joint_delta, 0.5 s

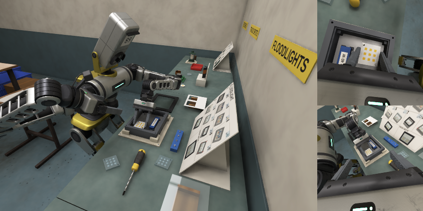R joints 87 107 -51 123 -25 78 -41, 266 -267 248, 26 81 -53, 95 -32 -4, 110. L joints 77 22 -75 129 -104 72 20, 287 -75 41, 5 -57 -82, -100 -9 0, 55. Torso joints 240. Base. Camera 646 -685 566, -34 79 -50, 91 41 4

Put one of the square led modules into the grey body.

L502497498501496503502515 B500500500
